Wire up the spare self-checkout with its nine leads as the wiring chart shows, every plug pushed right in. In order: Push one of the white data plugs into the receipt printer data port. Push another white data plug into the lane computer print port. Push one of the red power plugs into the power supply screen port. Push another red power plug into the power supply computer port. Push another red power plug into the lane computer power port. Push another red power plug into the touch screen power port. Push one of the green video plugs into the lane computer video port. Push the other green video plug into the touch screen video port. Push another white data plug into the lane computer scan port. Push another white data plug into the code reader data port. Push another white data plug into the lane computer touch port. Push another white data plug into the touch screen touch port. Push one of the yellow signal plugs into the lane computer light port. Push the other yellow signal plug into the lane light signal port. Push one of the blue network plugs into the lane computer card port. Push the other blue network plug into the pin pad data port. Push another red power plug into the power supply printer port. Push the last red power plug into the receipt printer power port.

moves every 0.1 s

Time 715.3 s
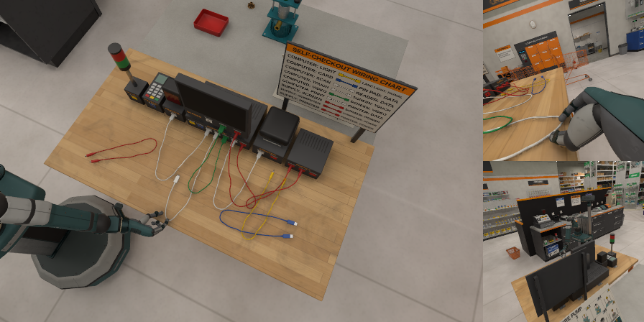C569 R422806304563553557567500426015t515524625i516566624m507543573e328703294

Rt500499500i499512500
hold
Ri498506501
R501500500m500500501
R501493500i498503501
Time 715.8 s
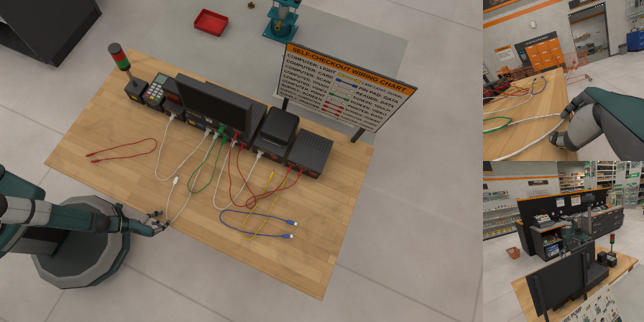C569 R423806304563553557567500426018t515525625i515573625m507543574e328703294

R500484501i499502501
R495473507500499500500i500499501
R490468515500497500500i501494500
R483471527500495500500i501494500
R478478536501493500500
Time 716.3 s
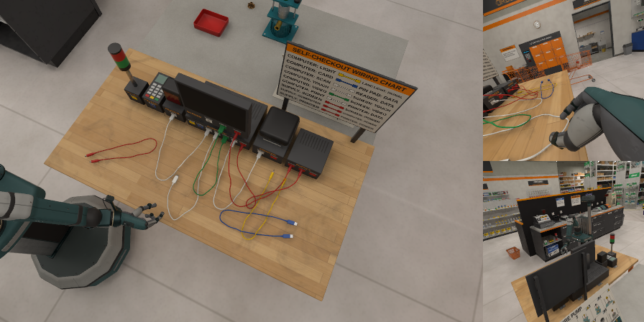C569 R417793312560553560571500429016t515525625i515570626m507543574e319694296

R475482541501492499500
R474483542501492499500i500499500
R475483540500492500500
R478485537500492500500
R483488530501494500500
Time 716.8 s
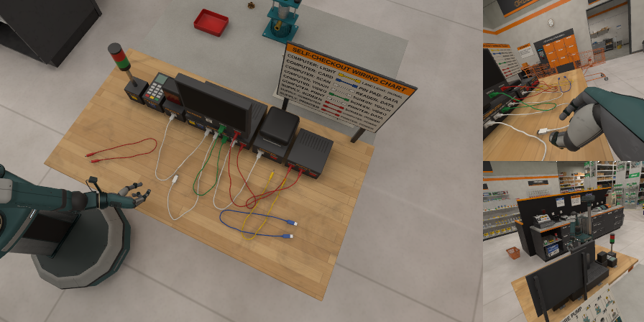C569 R405784331552552568579500439016t515525625i515569626m507543574e308686302

R489492521501496500500
R494496511
hold
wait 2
R500500501
hold
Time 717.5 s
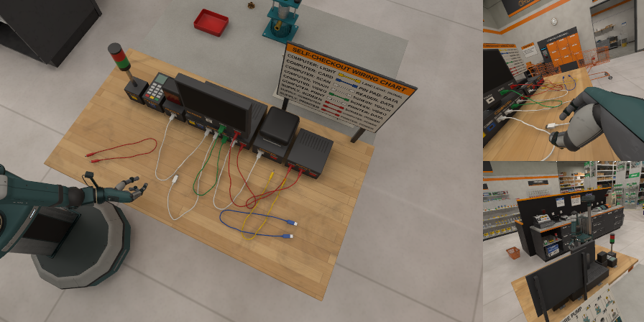C569 R403783335550551570581501441016t515525625i515569626m507543574e305685303

hold
R500500501500500500500
hold
hold
hold
B503500500
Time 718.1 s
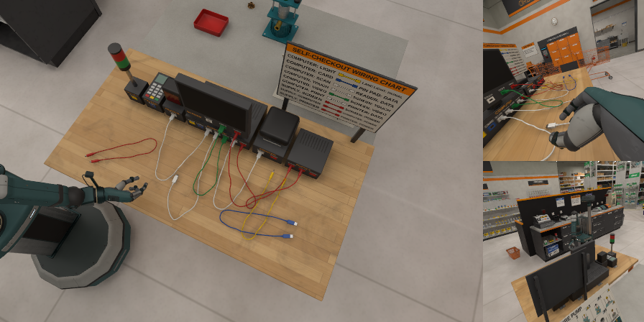C569 R403783336550551570581501442016t515525625i515569626m507543574e305685303

B513500500
B527500499
B541500498
B552500497
B559500497
